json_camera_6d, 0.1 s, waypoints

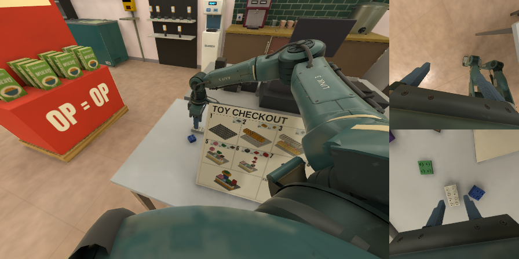R 16 -32 659, -1 71 70, -32 67 -68, 44. L -462 230 130, 0 71 70, 88 -33 34, 110. Base. Head -29 45. Camera 502, 0 -71 -70
{"right": {"position": [0.016, -0.032, 0.659], "rotation": [0.949, 0.226, -0.219, -0.315, 0.667, -0.675], "gripper": 0.044}, "left": {"position": [-0.462, 0.230, 0.130], "rotation": [-0.479, -0.619, 0.623, 0.878, -0.335, 0.342], "gripper": 0.110}, "base": [0.000, 0.000, 0.000], "head": [-0.499, 0.780]}

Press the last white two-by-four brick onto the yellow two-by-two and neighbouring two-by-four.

{"right": {"position": [0.015, -0.025, 0.672], "rotation": [0.949, 0.226, -0.218, -0.314, 0.667, -0.675], "gripper": 0.045}, "left": {"position": [-0.462, 0.230, 0.129], "rotation": [-0.479, -0.617, 0.624, 0.878, -0.337, 0.340], "gripper": 0.110}, "base": [0.000, 0.000, 0.000], "head": [-0.497, 0.779]}
